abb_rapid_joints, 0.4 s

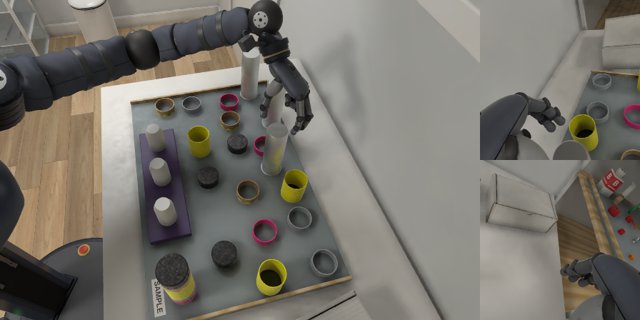R joints 90 57 -68 130 69 -95 68, 465 -197 253, 0 0 -100, 100 0 0, 96, tips 15 -12 123, 21 106 124, 4 106 125, -13 107 122, -28 104 102. L joints 63 59 -35 69 93 -82 -11, 599 413 210, -12 -32 -94, -94 34 0, 68, tips 15 -5 124, 23 -88 125, 6 -88 125, -10 -40 66, -22 -39 60. Torso joints 624. Base. Camera 604 -95 772, -11 56 -83, 98 22 2
T_ROB_R: MoveAbsJ [90.2,57.0,-67.6,129.7,69.2,-94.9,68.0], vmax, fine, tool0;
T_ROB_R: g_MoveTo 96.0;
T_ROB_R: Set_thumb [14.9,-12.0,123.1];
T_ROB_R: Set_index [21.1,105.6,124.2];
T_ROB_R: Set_middle [3.9,106.3,125.3];
T_ROB_R: Set_ring [-12.5,106.7,121.6];
T_ROB_R: Set_little [-28.2,104.3,102.2];
T_ROB_L: MoveAbsJ [63.1,58.5,-35.3,69.4,92.6,-82.3,-10.5], vmax, fine, tool0;
T_ROB_L: g_MoveTo 67.6;
T_ROB_L: Set_thumb [15.0,-5.2,124.4];
T_ROB_L: Set_index [23.4,-87.7,125.4];
T_ROB_L: Set_middle [5.8,-87.9,125.3];
T_ROB_L: Set_ring [-10.2,-40.1,66.2];
T_ROB_L: Set_little [-21.7,-39.0,60.0];
Set_torso [624.0];
Set_base [0.0,0.0,0.0];

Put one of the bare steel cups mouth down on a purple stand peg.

T_ROB_R: MoveAbsJ [90.1,57.1,-67.7,129.8,69.2,-94.9,68.0], vmax, fine, tool0;
T_ROB_L: MoveAbsJ [58.8,59.3,-36.2,70.0,93.9,-77.9,-12.5], vmax, fine, tool0;
T_ROB_L: g_MoveTo 62.0;
T_ROB_L: Set_thumb [15.0,-9.2,124.4];
T_ROB_L: Set_index [23.4,-83.7,125.4];
T_ROB_L: Set_middle [5.8,-83.9,125.3];
T_ROB_L: Set_ring [-10.2,-40.1,66.4];
T_ROB_L: Set_little [-21.0,-38.7,59.6];
Set_base [-0.1,0.0,0.0];
